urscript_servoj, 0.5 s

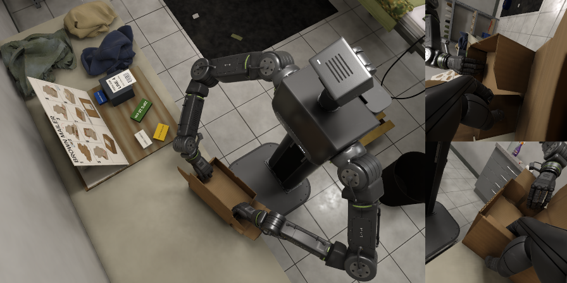R joints 35 44 -64 95 88 -64 -70, 384 -130 843, -5 -1 -100, -25 97 0, 10, tips 14 30 103, 17 52 105, 3 53 105, -11 52 102, -23 55 92. L joints 23 55 -67 120 39 -33 -40, 380 107 866, 50 -2 -87, 7 100 2, 0, tips 13 -37 103, 17 -48 106, 2 -44 104, -10 -41 101, -23 -42 91. Torso joints 827. Base. Camera 596 178 2189, -21 -28 -94, -85 53 3
servoj([0.6057, 0.7708, -1.1138, 1.6601, 1.5340, -1.1142, -1.2172]) # right
rq_move(223) # right
set_thumb([0.014, 0.030, 0.103]) # right
set_index([0.017, 0.052, 0.105]) # right
set_middle([0.003, 0.053, 0.105]) # right
set_ring([-0.011, 0.052, 0.102]) # right
set_little([-0.023, 0.055, 0.092]) # right
servoj([0.4020, 0.9523, -1.1637, 2.0883, 0.6793, -0.5785, -0.7031]) # left
rq_move(255) # left
set_thumb([0.013, -0.037, 0.103]) # left
set_index([0.017, -0.048, 0.106]) # left
set_middle([0.002, -0.044, 0.104]) # left
set_ring([-0.010, -0.041, 0.101]) # left
set_little([-0.023, -0.042, 0.091]) # left
set_torso([0.827])
set_base([0.000, 0.000, 0.0000])

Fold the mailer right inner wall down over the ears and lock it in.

servoj([0.6078, 0.7757, -1.1108, 1.6710, 1.5354, -1.1172, -1.2100]) # right
rq_move(255) # right
set_thumb([0.017, 0.062, 0.085]) # right
set_index([0.017, 0.034, 0.097]) # right
set_middle([0.003, 0.044, 0.101]) # right
set_ring([-0.010, 0.047, 0.100]) # right
set_little([-0.023, 0.052, 0.092]) # right
servoj([0.4049, 0.9509, -1.1664, 2.0859, 0.6839, -0.5791, -0.7068]) # left
rq_move(254) # left
set_thumb([0.015, -0.069, 0.083]) # left
set_index([0.016, -0.024, 0.094]) # left
set_middle([0.004, -0.035, 0.100]) # left
set_ring([-0.010, -0.040, 0.100]) # left
